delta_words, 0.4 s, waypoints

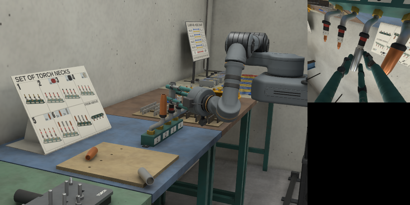R 79 290 1573, -61 -2 79, -41 86 -30, 39. Base. Camera 475, 1 21 98, 100 -3 0

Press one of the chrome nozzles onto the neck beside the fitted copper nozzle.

R down 20 near 1 tipaway 0 close 9 B500500500
